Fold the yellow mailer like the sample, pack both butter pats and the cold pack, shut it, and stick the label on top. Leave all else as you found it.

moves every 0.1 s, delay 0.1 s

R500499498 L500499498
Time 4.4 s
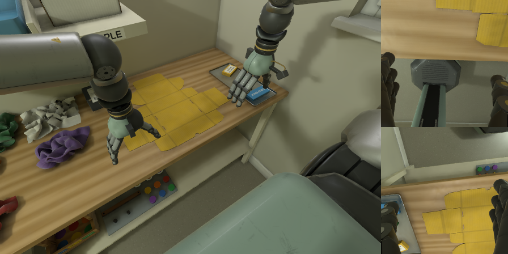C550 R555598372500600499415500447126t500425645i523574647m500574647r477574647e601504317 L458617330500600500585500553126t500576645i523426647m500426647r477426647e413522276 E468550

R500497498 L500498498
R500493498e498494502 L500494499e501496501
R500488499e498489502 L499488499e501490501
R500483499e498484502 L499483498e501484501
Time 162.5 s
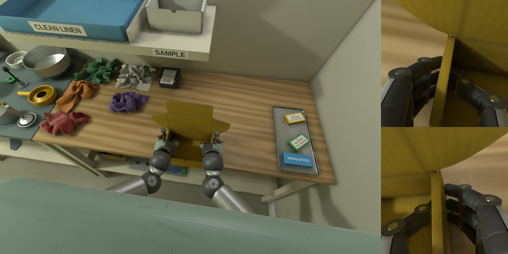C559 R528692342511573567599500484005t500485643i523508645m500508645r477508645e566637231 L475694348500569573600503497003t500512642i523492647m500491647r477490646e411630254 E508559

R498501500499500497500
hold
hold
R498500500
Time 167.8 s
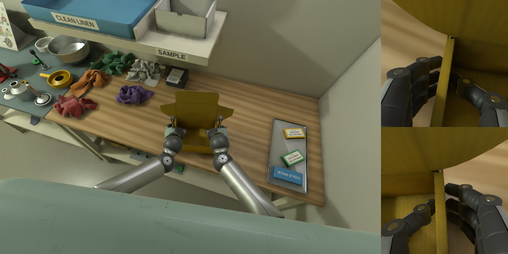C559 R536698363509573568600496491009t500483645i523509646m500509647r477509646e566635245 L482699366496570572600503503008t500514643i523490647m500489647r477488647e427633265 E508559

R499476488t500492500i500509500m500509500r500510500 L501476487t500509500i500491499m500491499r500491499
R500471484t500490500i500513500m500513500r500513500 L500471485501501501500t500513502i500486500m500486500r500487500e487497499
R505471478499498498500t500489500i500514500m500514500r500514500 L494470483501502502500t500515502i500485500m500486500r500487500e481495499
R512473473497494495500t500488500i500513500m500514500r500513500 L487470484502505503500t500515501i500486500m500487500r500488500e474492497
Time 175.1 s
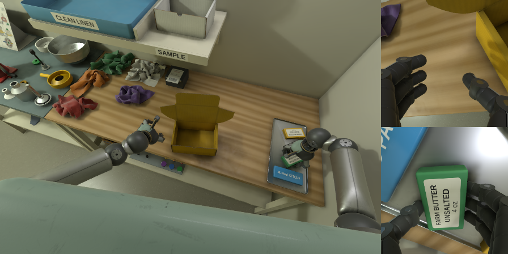C559 R629703329513599505462500592052t500464645i523535646m500534647r477534646e603623248 L459684355505577564580535452050t500535645i523467647m500467646r477468646e388614263 E508559

R500485499
R500487499
R499493499
R499497500
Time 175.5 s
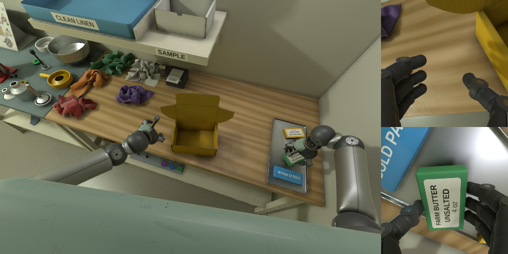C559 R629698329513599506461500592052t500464645i523535646m500534647r477534646e602624249 L459684355505577564580535452050t500535645i523467647m500467646r477468646e389614263 E508559

hold
hold
R486491500504499497500
R470483502507497496500
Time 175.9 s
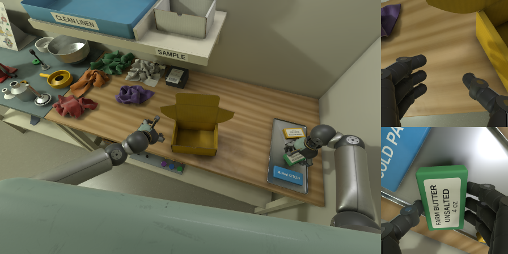C559 R629698329512599505461500592052t500464645i523535646m500534647r477534646e602624249 L459684355505577564580535452050t500535645i523467647m500467646r477468646e388614263 E508559

R456485503507492497500
R447489505507487497500
R441494506506484498500
R440496507504483500500
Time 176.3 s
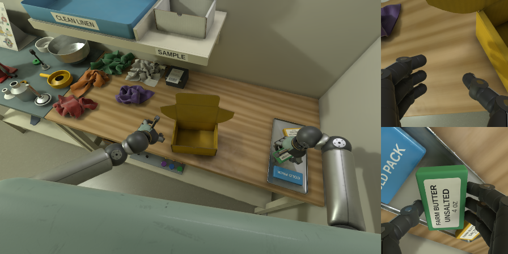C559 R612692331516597517451493587052t500464645i523535646m500534647r477534646e597628241 L459684355505577564580535452050t500535645i523467647m500467646r477468646e389614263 E508559

R440498507503482500500
R439497507504481500500
R440493506503482500500
R442489506502483500500
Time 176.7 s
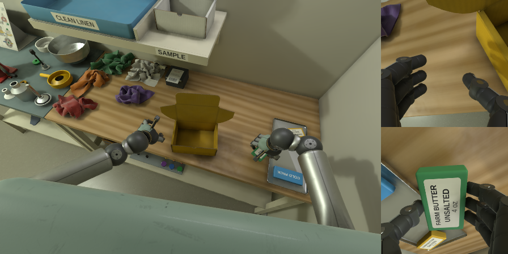C559 R585691335511596527429489570052t500464645i523535646m500534647r477534646e595629238 L459684355505577564580535452050t500535645i523467647m500467646r477468646e389614263 E508559

R444483508502482500500
R445478509501482500500
R443478510500482500500
R445482511500483499500e457505521
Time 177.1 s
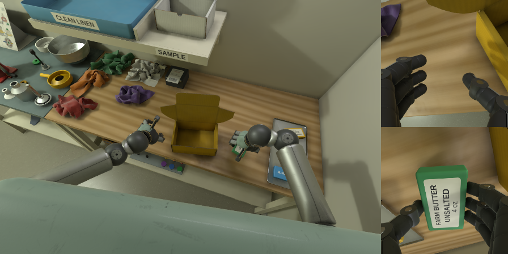C559 R559684338504595531413488548052t500464645i523535646m500534647r477534646e586632245 L459684355505577564580535452050t500535645i523467647m500467646r477468646e389614263 E508559

R445487514500483499500e467500523
R444492516499484499500e477495531
R449496519499486498500e484490535
R454499519498489498500e484488536
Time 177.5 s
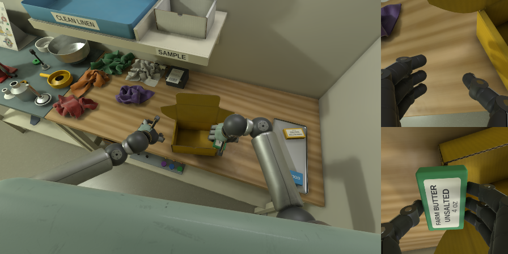C559 R535679345497595531404490524052t500464645i523535646m500534647r477534646e571632255 L459684355506577564580535452050t500535645i523467647m500467646r477468646e389614263 E508559

R458500519497491499500e482486536
R462500518497493499500
R468500515498495498500
R475499512498496499500
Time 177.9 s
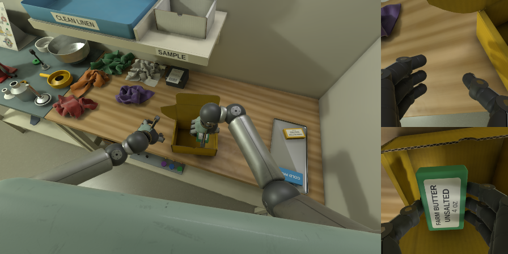C559 R516679353496596526401493511052t500464645i523535646m500534647r477534646e563626270 L459684355506577564580535452050t500535645i523467647m500467646r477468646e389614262 E508559

R487498506
R496498501
hold
hold
